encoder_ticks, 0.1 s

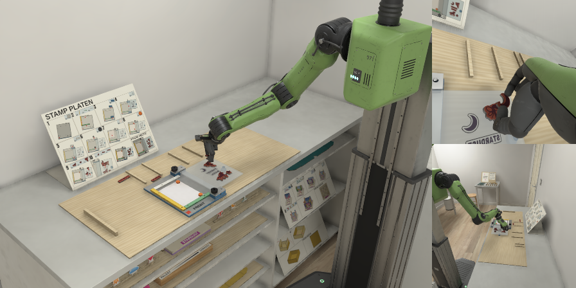R joints -6 36 84 -93 112, 314 -514 54, -1 -4 -100, -39 -92 4, 11, tips 18 29 106, 18 64 108, 6 45 63, -11 43 55. Torso joints 853. Base. Camera 1287 873 1067, -51 -71 -49, -81 58 2
1978,2461,3009,985,3325,11,18,29,106,18,64,108,6,45,63,-11,43,55,853,0,0,2048

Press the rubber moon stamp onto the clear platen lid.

1979,2460,3007,985,3325,0,17,33,104,19,58,105,6,45,63,-11,43,55,853,0,0,2062
